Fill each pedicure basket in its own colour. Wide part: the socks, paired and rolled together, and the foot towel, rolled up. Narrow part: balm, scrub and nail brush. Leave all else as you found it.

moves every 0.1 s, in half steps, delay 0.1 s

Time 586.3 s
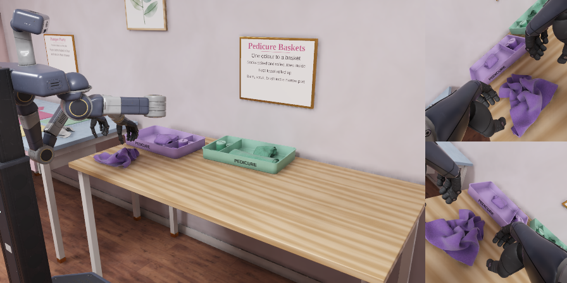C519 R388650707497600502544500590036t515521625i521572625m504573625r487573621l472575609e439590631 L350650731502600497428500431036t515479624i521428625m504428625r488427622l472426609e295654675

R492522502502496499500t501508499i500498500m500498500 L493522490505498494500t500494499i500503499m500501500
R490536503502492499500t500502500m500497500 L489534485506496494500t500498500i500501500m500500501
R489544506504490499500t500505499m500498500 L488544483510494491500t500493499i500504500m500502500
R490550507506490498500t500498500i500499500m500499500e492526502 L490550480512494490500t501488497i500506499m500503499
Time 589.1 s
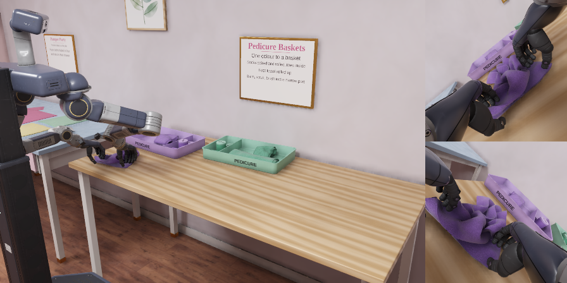C519 R383682711498600507531494595031t515524624i522570626m505570625r487570621l472573609e433609632 L346682724518597516436524427034t515478624i521429625m504429625r488428622l473427609e266648642

Rm499500500
Rt500499501i499501500
Rt500503500i499497500m499496500r500496500l500496500 L499506498502500499500t500496500i500503500m500504500r500504500l500504500
Rt500504500l500495500 L500506500t500495500i500504500m500505500r500505500
R500506500t501505500m500495500r500496500l500495500 Lm500505500r500505500l500504500
Ri500497500m500495500r500496500l500495500 Lt500496500i500504500m500505500r500505500l500505500
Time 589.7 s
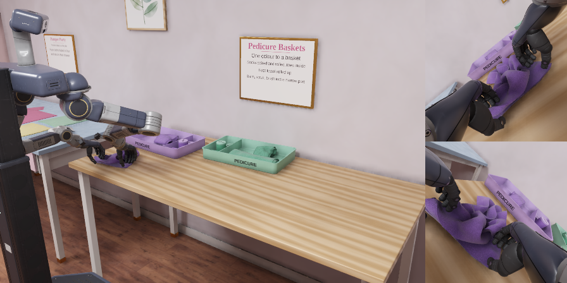C519 R383682711498600507531494595027t514525624i521568625m504568625r487567621l472570609e433609632 L346682724518597516436524427029t515476624i521431625m504432625r488431622l473429609e266648642

Rt501505500i500497500r500496500l500494500 Lt500496500i500504500m500505500r500505500l500505500
Rt500505500i500497500m500495500r500496500l501494500 Li500504500m500505500r500505500l500505500
R499504498t500506500i500497500m500495500r500496500l501494500 Lt500496500i500504500m500505500r500505500l500505500
Rt500506500i500497501r500496500l500494500 Lt500496500i500504500m500505500r500505500l500505500
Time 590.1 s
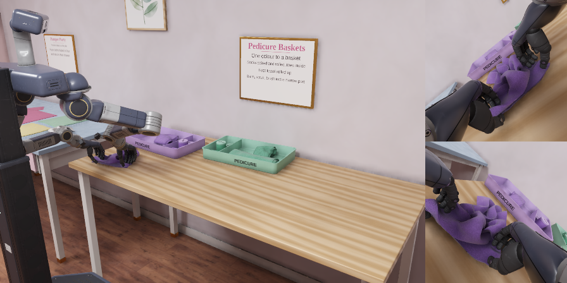C519 R383682711498600507530494595021t515528625i521564625m504564625r487563621l472563609e433609632 L346682724518597516436524427020t515471624i521435625m504437625r488437622l473435609e266648642

Rt500507500i500497501m500494500r500496500l500495500 L500504500i500504500m500506500r500505500l500505500
R501506497t500507499i500496500r500496500l500495500 L500506500t499496500i500505500m500506499r500505500l500506500
Rt500508499i500493499m501494499r500496500l500494500 Lt499495500i500505500m500506499r500505500l500506500
Rt500508499m501494499r500495500l500494500 Li500505500m500507499r500506500l500506500
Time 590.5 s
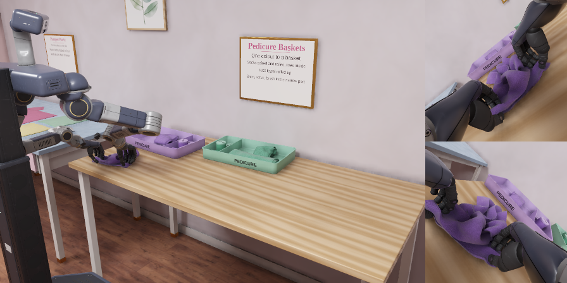C519 R383682711498600507530494595013t515532625i521560626m503559626r487558621l472557609e433609632 L346682725519597516436525427013t516468624i521439625m504442626r488443622l472441609e266648642

R500506500i500495500m500494500r500495500l500494500 Lt499494500i500506500r500506500l500506500
Rt500506499i500495500r500495500 L497506499t499493499i500506499m500507499r500506500l500506500
Rt500501499i500494500m500495500r500495500 Lt500497499i500507499m500502498r500505499
Ri500493499m500499499r500495500 Li500507499
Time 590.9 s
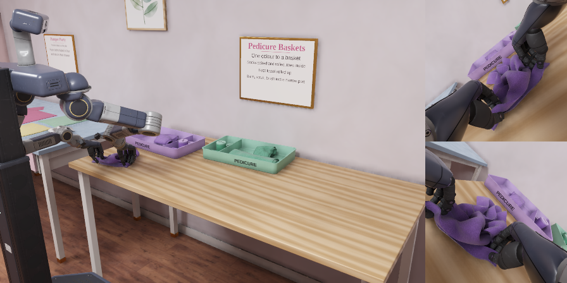C519 R383682711498600507530494595004t515536625i521556626m504554626r487553622l472550610e433609632 L346682725519597517437525427008t515467626i521444626m504445627r488450622l472449610e266648642

Rt500502499i500492498r500496500 Li500507499
Rt500508498i500495498m500498499 Lt500491498i499504498m500504499
Rt501517495i499492497m500496499 Lt501482495i499508496m501506498
Rt502525491i499488495m501493498 Lt502474491i498512494m501508497
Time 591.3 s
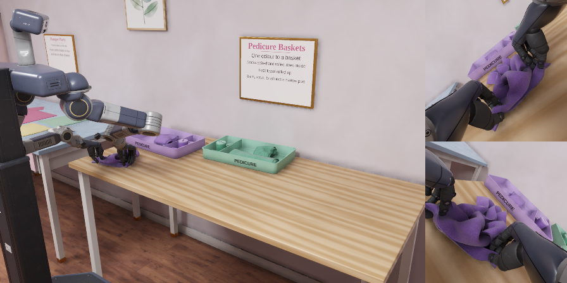C519 R384682711498600507530493595003t515534625i521552626m504553625r487548622l472549610e433609632 L346682725519597517437525427007t516468625i522446626m504445626r488452621l472451610e266648642

Rt502527489i499486494m501493497 Lt502473490i499514494m501509496
Rt502526490 L497506499
R499508498 L498508501
L500508500
R499506498 L500506500
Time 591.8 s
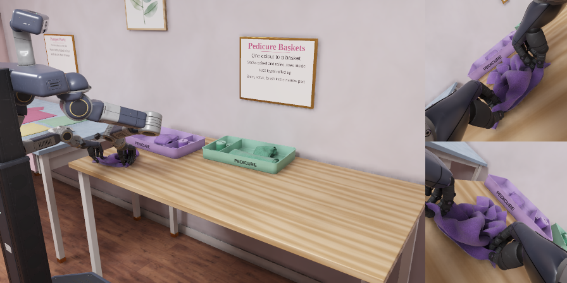C519 R384682711498600507531493595001t516536625i523553626m504551625r487548622l472549610e433609632 L346682725519597517437525427004t516464625i523446626m504445626r488453621l472451610e266648642

L501508502
hold
L501506502
hold
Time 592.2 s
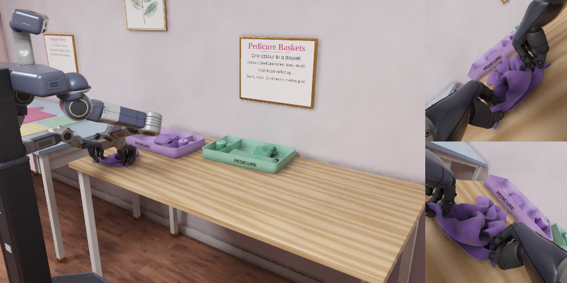C519 R384682711498600507530494595001t516536625i523553626m504552625r487548622l472549610e433609632 L346682725519597517437525427004t516464625i523446626m504445626r488453621l472451610e266649642

hold
L501506502
hold
hold
